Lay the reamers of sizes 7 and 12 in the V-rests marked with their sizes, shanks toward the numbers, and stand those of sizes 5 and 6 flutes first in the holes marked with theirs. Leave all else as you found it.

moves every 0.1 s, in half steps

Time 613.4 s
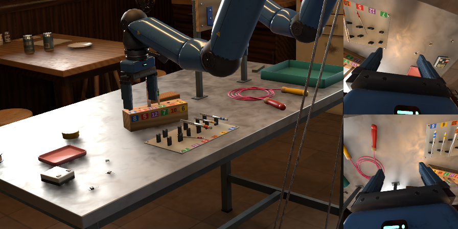C518 R548612732500600500437500422094e596578672 L471622642500600500437500422094e526578585

L500500500500500500460
L502500507502500501460
L506502519504502505460
L510508543509506512460
L516512569516508519460
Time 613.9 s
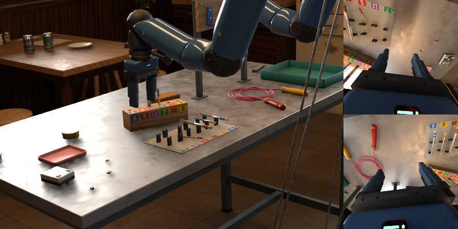C518 R548612732500600500437500422094e596578672 L472623649494600505435500424056e527578586

L522514594522510524460
L526518609527512528466
L527520615528514529500
L528518616530514530500
L529516619531514528500
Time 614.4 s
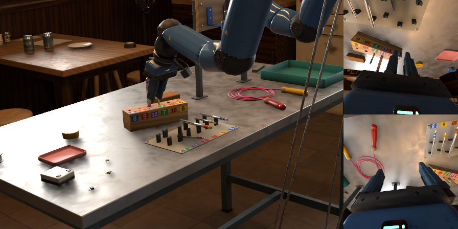C518 R548612732500600500437500422094e596578672 L480628680471590531426500432020e534578590

L529518619532514527500
L527516610531514526500
L524514598529512524500
L519510574522510517500
L512504547516506509500
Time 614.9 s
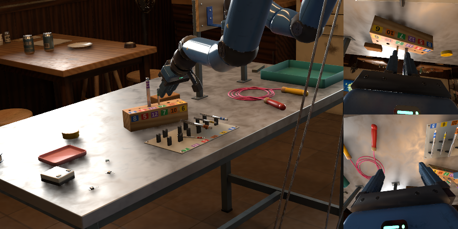C518 R548612732500600500437500422094e596578672 L486632705459573555420500441020e537575599

L506502525509502504500
L502500507503502502500
L500498500
hold
hold
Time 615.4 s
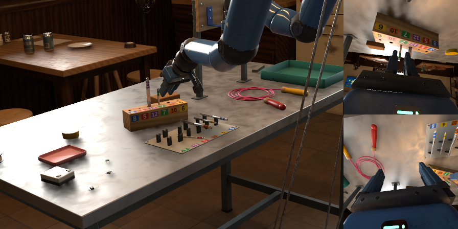C518 R548612732500600500437500422094e596578672 L487633707459571557419500441020e537575600

R500504500 L500506500
R500516500e500518500 L500518500e500516500
R501526498e500530500 L500526500e500530500
R500524500e500530500 L500524500e501530498
R500512500e499514502 L500512500e500516500
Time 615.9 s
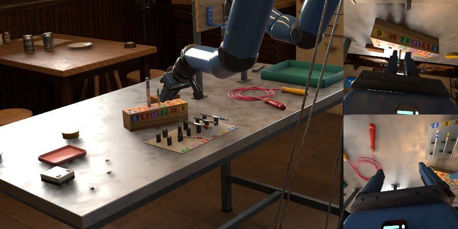C518 R548617732500600500437500422094e596582672 L486637708459571557419500441020e537579600

hold
hold
hold
R500500500
hold
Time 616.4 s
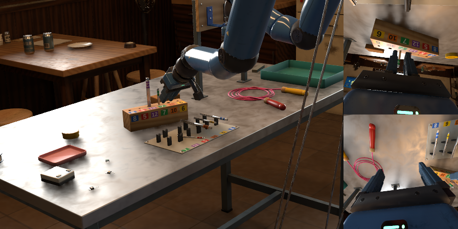C518 R548617732500600500437500422094e596583672 L487638707459571557419500441020e537580600

L495500506
L488500513
L478498526
L472498537
L476498535
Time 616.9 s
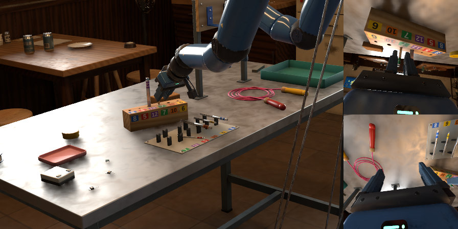C518 R548617732500600500437500422094e596583672 L481638714458571557419500441020e534575607

L485500524
L492500511
hold
hold
L501498498500498500480
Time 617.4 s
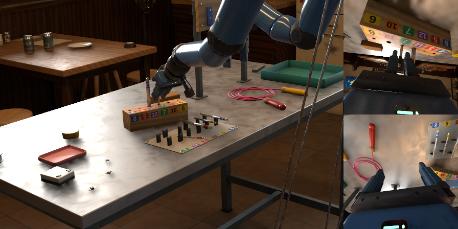C518 R548617732500600500437500422094e596583672 L480638716458571557419500441020e532571612

hold
hold
hold
hold
hold
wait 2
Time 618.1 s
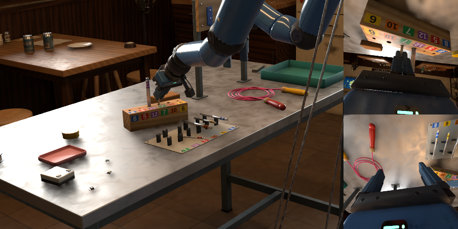C518 R548617732500600500437500422094e596583672 L480638716458571557419500441006e532571612

L500494500
L500486500
L500472500
L500460500
L500450500
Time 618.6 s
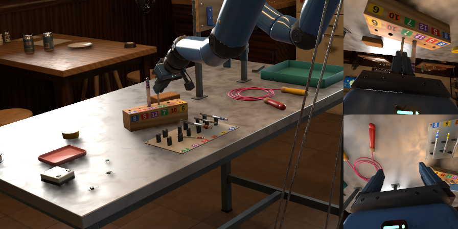C518 R548617732500600500437500422094e596583672 L480631716458571557419500441006e532572610

L500446497
L501450496499504502500
L502460491494510508500
L504480478486520519500
L509498462477534530500
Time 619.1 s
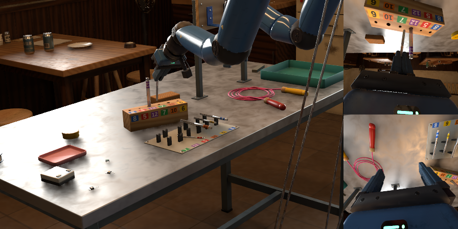C518 R548617732500600500437500422094e596583672 L481621712458571556414487451006e534576606

L514516445469550542500
L515526434460560550500
L514530428455564556500
L515530426454566558500
L515532426453568557500
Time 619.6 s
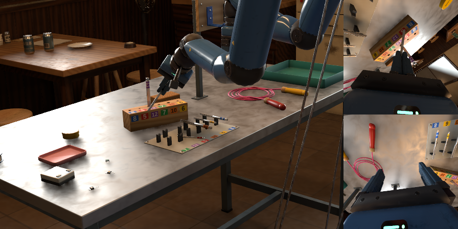C518 R548617732500600500437500422094e596583672 L485629693455571554425437519006e540585589

L515532426451568556500
L515530426451568556500
L516530425449568554500
L516532425449568554500
L517532428449568554500
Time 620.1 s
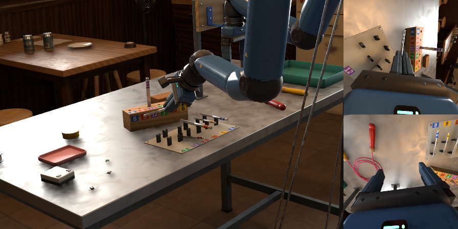C518 R548617732500600500437500422094e596583672 L489637675452571551487437576006e547591571

L517532428448568553500
L517534428449568552500
L513534432452562547500
L511534441456554542500
L510530457467540530500
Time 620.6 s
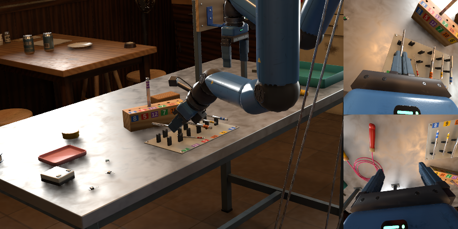C518 R548617732500600500437500422094e596583672 L493647654448571548561491579006e554592555

L508524473480526520500
L504516485490512510500
L501508496
hold
L500500500500500500500
hold
L500498500
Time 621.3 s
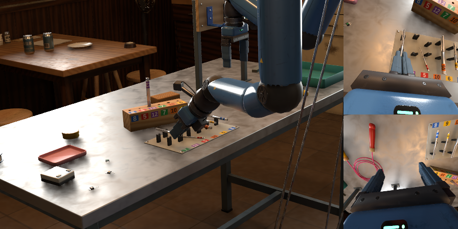C518 R548617732500600500437500422094e596583672 L493650652448571547567501574006e555591552

hold
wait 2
L498504503
L495508506500502500500
L494512508
L494518505501500498500
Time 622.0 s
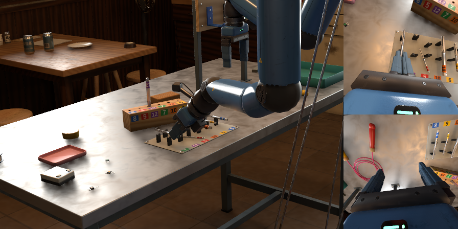C518 R548617732500600500437500422094e596583672 L493651653448571548568500573006e554592554

L496514502
L499510502502500501500
L500504500
hold
hold
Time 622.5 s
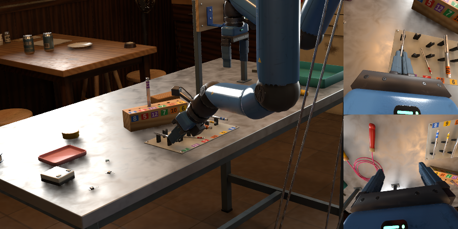C518 R548617732500600500437500422094e596583672 L492654654448570549568500573006e554592554

hold
L500500500500500500514
hold
hold
hold
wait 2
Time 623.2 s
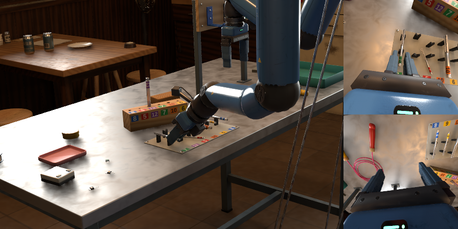C518 R548617732500600500437500422094e596583672 L492654654448570549568500573020e554592554

L501492498
L501484498
L504474498
L504466498502496497505
L501466506511488488500
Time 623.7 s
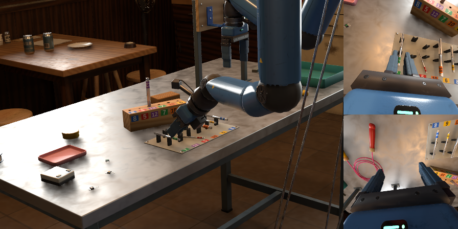C518 R548617732500600500437500422094e596583672 L493648653448570549566497575020e555591553

L497470518521476478500
L490476533534460468500
L486482545542448457500
R500500500 L484482551548442449500
L485482554552438444500
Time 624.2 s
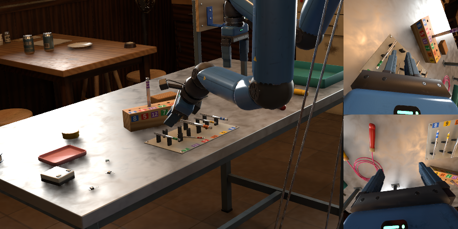C518 R548617732500600500437500422094e596583672 L489642664453571553518448584025e551592560

L485482554550436443500
L483482552549434442500
L483482552548434439500
L485482554547434438500
L485480554545436436500
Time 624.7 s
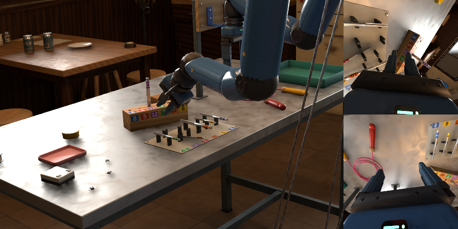C518 R548617731500600500437500422094e596583672 L485637680459570558437432538025e545590573

L485482554545436436500
L483482552542436437500
L482482554538436436500
L481482556535440439500
L481484556531448446500
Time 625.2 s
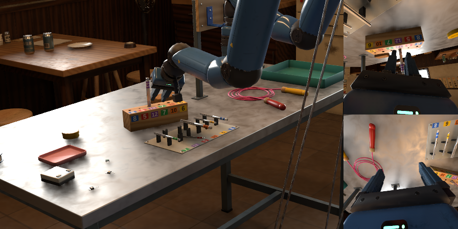C518 R548617731500600500437500422094e596583672 L480632695466570562407480470025e538586586

L482488547523462460500
L486492535515476474500
L493496520507488488500
L496496509502496497500
hold
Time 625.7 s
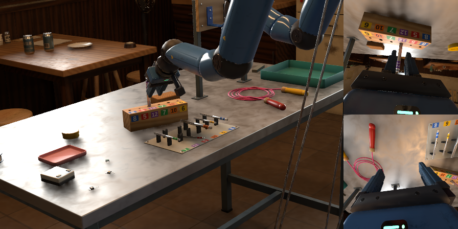C518 R548617732500600500437500422094e596583672 L477631702467570563411500454025e533582594

L500498500500500500500
hold
hold
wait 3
L496500509
L490500520
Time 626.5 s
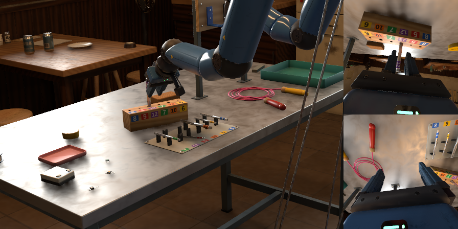C518 R548617731500600500437500422094e596583672 L477631703467570563411500454025e533581595

L483500532
L479500542498500499500
L481498538
L486498525
L496498509
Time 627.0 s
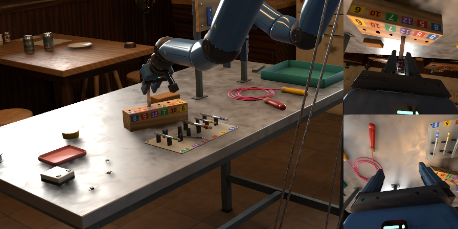C518 R548617732500600500437500422094e596583672 L472631712468571563411500454025e527574605

hold
hold
L500500500500500500475
hold
hold
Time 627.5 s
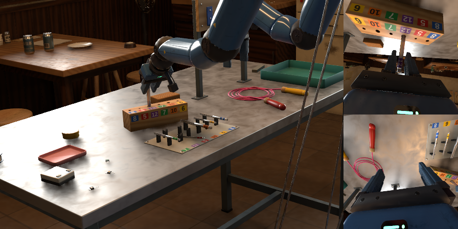C518 R548617731500600500437500422094e596583672 L472631712468571563411500454025e527574606

hold
hold
hold
hold
hold
L500492500
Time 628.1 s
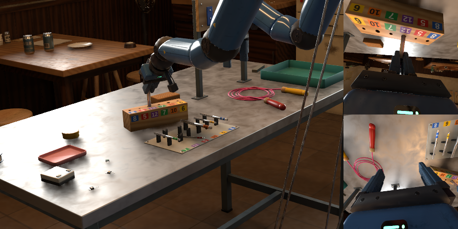C518 R548617732500600500437500422094e596583672 L472631712468571563411500454011e527574606

L500484500
L500470500
L501456498
L501444498
L501442498
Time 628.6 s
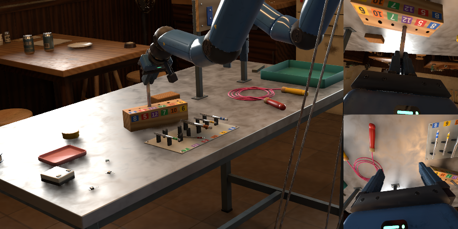C518 R548617732500600500437500422094e596583672 L472623712468571563411500454011e528575605

L504452495498506506500
L507466488494514515500
L515490474486528529500
L524512458475542544500
L532530444468554556500
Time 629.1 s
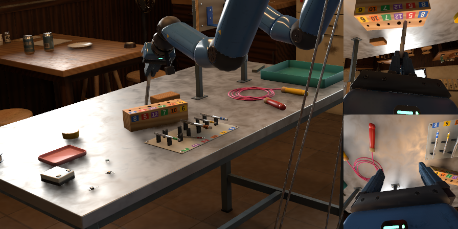C518 R548617732500600500437500422094e596583672 L475616706466571561406476475011e532579599

L538538436462564564500
L539542434458568566500
L539542434455568566500
L540542433454568565500
L540542433451568566500
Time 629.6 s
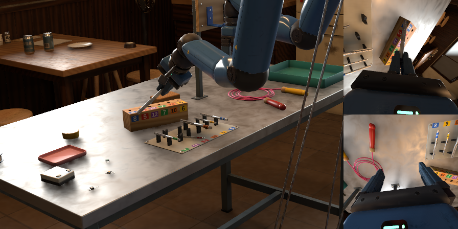C518 R548617732500600500437500422094e596583672 L486627688459571557446431548011e542588581

L537542433451568566500
L539542434449570562500
L539542432447568560500
L539544432446568559500
L537546438448564556500
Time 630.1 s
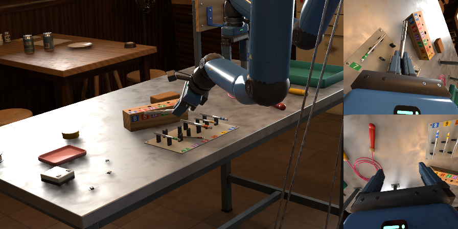C518 R548617732500600500437500422094e596583672 L497640669452571551531460586011e551591563

L534544445454558548500
L525538456464544535500
L516530472475528524500
L508520486486514512500
L502510494
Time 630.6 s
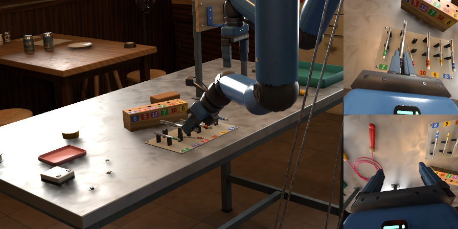C518 R548617731500600500437500422094e596583672 L503649659448571548568500574011e553592555

hold
L500500500500500500500
hold
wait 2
L498502503502500501500
L494508505
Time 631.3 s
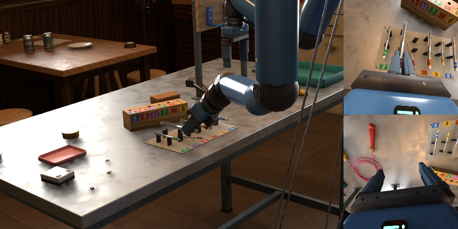C518 R548617732500600500437500422094e596583672 L502650659448571548568500573011e553592555

L492514507
L492518507
L496514505
L499508502
L500504500
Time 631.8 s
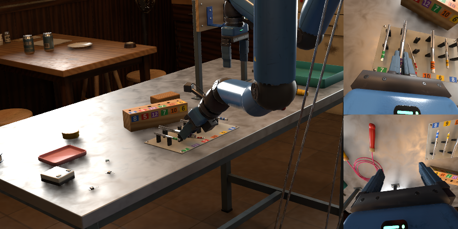C518 R548617732500600500437500422094e596583672 L501654661448570548568500573011e552592558

hold
hold
L500498500500500500514
hold
hold
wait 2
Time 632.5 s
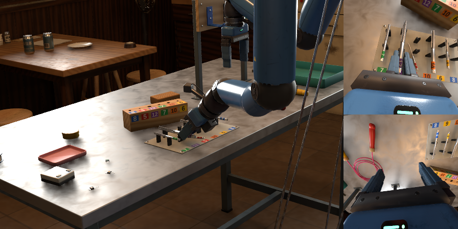C518 R548617732500600500437500422094e596583672 L501654661448571548568500573022e552592558

L501500498
hold
hold
hold
L501492498
L504480498
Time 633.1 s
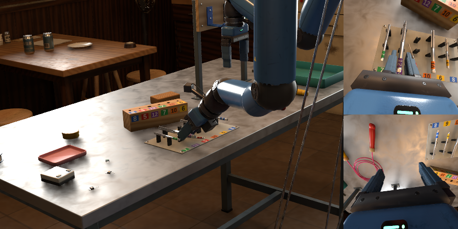C518 R548617732500600500437500422094e596583672 L501653661448570548568500573025e552592558

L507470498500498500500
L516464499498494499488
L534474505495480494500
L552488511491466488500
L567498517491458486500
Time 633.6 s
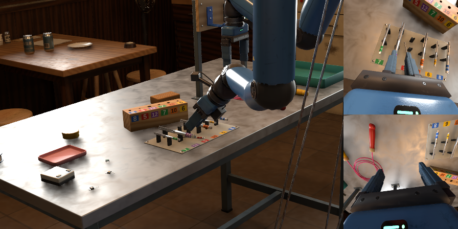C518 R548617731500600500437500422094e596583672 L508647661445574538557500582025e552592561

L570504520490454483500
L555504516492462487500
L536502509494476491500
L518502503
L506502499500496497500
